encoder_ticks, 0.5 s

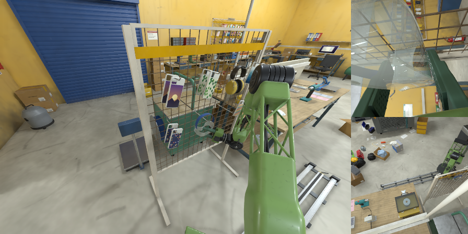R joints 0 50 124 92 97 -90, 716 241 162, 2 99 12, 10 12 -99, 49. Torso joints 621. Base. Head 18 34. Camera 24 223 741, 78 26 -56, 31 -95 0
2047,2620,3460,3093,3148,1022,49,621,0,0,2048,2255,2439

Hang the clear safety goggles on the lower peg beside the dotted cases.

2040,2651,3447,3100,3148,1003,39,621,0,0,2048,2257,2438
